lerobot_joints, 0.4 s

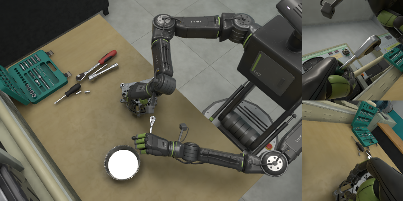R joints 92 43 -85 97 55 -108 106, 547 -284 900, 2 0 -100, 50 -87 1, 21, tips 14 29 124, 24 65 125, 6 64 125, -10 40 66, -22 40 59. L joints 70 6 -86 61 99 20 -30, 664 -165 904, 63 -63 -46, -30 35 -89, 0, tips 24 -67 106, 21 -45 62, 6 -40 64, -10 -39 62, -18 -34 50. Torso joints 297. Camera 855 181 1968, -30 -37 -88, -76 65 -1
{"right_j1.pos": 91.8, "right_j2.pos": 43.4, "right_j3.pos": -85.0, "right_j4.pos": 96.6, "right_j5.pos": 55.3, "right_j6.pos": -107.9, "right_j7.pos": 106.0, "right_grip.pos": 21, "right_thumb_x.pos": 14.5, "right_thumb_y.pos": 29.0, "right_thumb_z.pos": 124.1, "right_index_x.pos": 23.9, "right_index_y.pos": 64.6, "right_index_z.pos": 125.1, "right_middle_x.pos": 6.3, "right_middle_y.pos": 64.5, "right_middle_z.pos": 125.2, "right_ring_x.pos": -10.0, "right_ring_y.pos": 40.3, "right_ring_z.pos": 65.9, "right_little_x.pos": -21.8, "right_little_y.pos": 39.5, "right_little_z.pos": 59.2, "left_j1.pos": 70.2, "left_j2.pos": 6.1, "left_j3.pos": -85.7, "left_j4.pos": 61.1, "left_j5.pos": 99.2, "left_j6.pos": 19.7, "left_j7.pos": -29.5, "left_grip.pos": 0, "left_thumb_x.pos": 24.3, "left_thumb_y.pos": -67.0, "left_thumb_z.pos": 105.9, "left_index_x.pos": 21.2, "left_index_y.pos": -45.2, "left_index_z.pos": 62.1, "left_middle_x.pos": 5.6, "left_middle_y.pos": -40.2, "left_middle_z.pos": 63.8, "left_ring_x.pos": -10.1, "left_ring_y.pos": -38.7, "left_ring_z.pos": 61.6, "left_little_x.pos": -17.8, "left_little_y.pos": -33.7, "left_little_z.pos": 49.5, "t1.pos": 296.8}

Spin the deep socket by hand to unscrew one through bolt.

{"right_j1.pos": 91.8, "right_j2.pos": 43.2, "right_j3.pos": -85.1, "right_j4.pos": 96.3, "right_j5.pos": 55.4, "right_j6.pos": -107.9, "right_j7.pos": 105.7, "right_grip.pos": 13, "right_thumb_x.pos": 15.5, "right_thumb_y.pos": 33.0, "right_thumb_z.pos": 124.1, "right_index_x.pos": 23.9, "right_index_y.pos": 60.6, "right_index_z.pos": 125.1, "right_middle_x.pos": 6.3, "right_middle_y.pos": 59.5, "right_middle_z.pos": 125.2, "right_ring_x.pos": -10.0, "right_ring_y.pos": 40.4, "right_ring_z.pos": 66.0, "right_little_x.pos": -21.7, "right_little_y.pos": 39.5, "right_little_z.pos": 59.3, "left_j1.pos": 70.3, "left_j2.pos": 6.1, "left_j3.pos": -85.7, "left_j4.pos": 61.1, "left_j5.pos": 99.4, "left_j6.pos": 19.5, "left_j7.pos": -29.6, "left_grip.pos": 0, "left_thumb_x.pos": 25.8, "left_thumb_y.pos": -84.0, "left_thumb_z.pos": 90.5, "left_index_x.pos": 20.2, "left_index_y.pos": -40.4, "left_index_z.pos": 60.2, "left_middle_x.pos": 5.7, "left_middle_y.pos": -40.3, "left_middle_z.pos": 63.8, "left_ring_x.pos": -11.1, "left_ring_y.pos": -40.9, "left_ring_z.pos": 58.3, "left_little_x.pos": -16.0, "left_little_y.pos": -36.4, "left_little_z.pos": 49.2, "t1.pos": 296.9}
